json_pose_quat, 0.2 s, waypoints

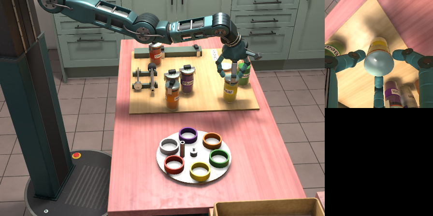R 726 43 114, 0 -1 -100, -80 -60 1, 56, tips 0 -36 152, 32 18 152, -31 18 152. Base. Camera 757 -1255 962, -18 77 -61, 98 22 -2
{"arm": {"position": [0.726, 0.043, 0.114], "rotation": [0.004, 0.894, -0.447, 0.001], "gripper": 0.056, "thumb": [0.000, -0.036, 0.152], "index": [0.032, 0.018, 0.152], "middle": [-0.031, 0.018, 0.152]}, "base": [0.000, 0.000, 0.000]}

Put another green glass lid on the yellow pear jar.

{"arm": {"position": [0.727, 0.046, 0.123], "rotation": [0.003, 0.896, -0.445, -0.001], "gripper": 0.073, "thumb": [0.000, -0.045, 0.152], "index": [0.039, 0.023, 0.152], "middle": [-0.039, 0.023, 0.152]}, "base": [-0.001, 0.000, 0.000]}
